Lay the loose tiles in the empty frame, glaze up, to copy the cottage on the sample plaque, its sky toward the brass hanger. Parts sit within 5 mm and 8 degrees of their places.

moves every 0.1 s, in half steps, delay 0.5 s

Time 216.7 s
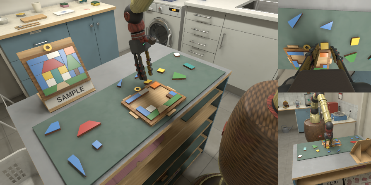C539 R505621433518597482568501573044e549482394

hold
hold
hold
R504498498
R504504498498500500500
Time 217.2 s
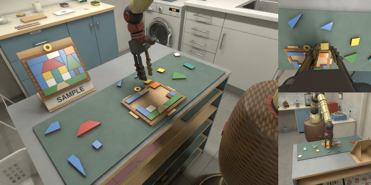C539 R504621433518597482568501573044e549482394

R504508498496500500500
R502510498496502500500
R502508498
R504508498498500502500
R504508496
R504508496
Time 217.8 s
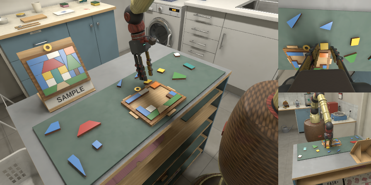C539 R505622433519596481568501573044e549482394

R504508496
R504508496
R502506498500502500500
R502502498
R502500498500500500500
